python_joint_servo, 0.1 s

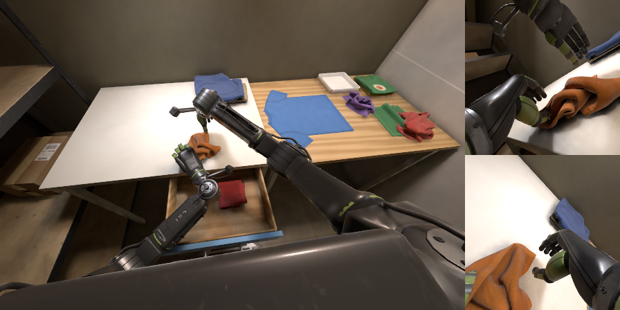R joints 56 -1 -51 69 17 -79 39, 604 45 883, 0 0 -100, 99 16 0, 40, tips 15 20 125, 21 74 125, 4 74 125, -12 75 122, -27 77 109. L joints 10 11 -50 100 -70 -80 82, 494 126 840, 67 36 -65, -57 -31 -76, 27, tips 15 -26 124, 21 -68 125, 4 -69 125, -12 -66 122, -28 -68 110. Torso joints 415. Base. Head -8 55. Camera 94 -9 1374, 57 -8 -82, -14 -99 0
right.servo_j([0.971, -0.025, -0.881, 1.207, 0.305, -1.374, 0.686])
right.gripper.move(0.040)
right.move_thumb(0.015, 0.020, 0.125)
right.move_index(0.021, 0.074, 0.125)
right.move_middle(0.004, 0.074, 0.125)
right.move_ring(-0.012, 0.075, 0.122)
right.move_little(-0.027, 0.077, 0.109)
left.servo_j([0.181, 0.186, -0.878, 1.737, -1.230, -1.405, 1.428])
left.gripper.move(0.027)
left.move_thumb(0.015, -0.026, 0.124)
left.move_index(0.021, -0.068, 0.125)
left.move_middle(0.004, -0.069, 0.125)
left.move_ring(-0.012, -0.066, 0.122)
left.move_little(-0.028, -0.068, 0.110)
torso.move(0.415)
base.move(0.000, 0.000, 0.000)
head.move(-0.140, 0.959)

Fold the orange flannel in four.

right.servo_j([0.975, -0.022, -0.894, 1.184, 0.323, -1.342, 0.672])
right.gripper.move(0.038)
right.move_index(0.021, 0.073, 0.125)
right.move_middle(0.004, 0.073, 0.125)
right.move_ring(-0.012, 0.074, 0.122)
right.move_little(-0.027, 0.076, 0.109)
left.servo_j([0.181, 0.182, -0.880, 1.736, -1.232, -1.406, 1.428])
left.gripper.move(0.017)
left.move_thumb(0.016, -0.036, 0.122)
left.move_index(0.021, -0.063, 0.124)
left.move_middle(0.004, -0.066, 0.124)
left.move_ring(-0.012, -0.064, 0.122)
left.move_little(-0.028, -0.066, 0.109)
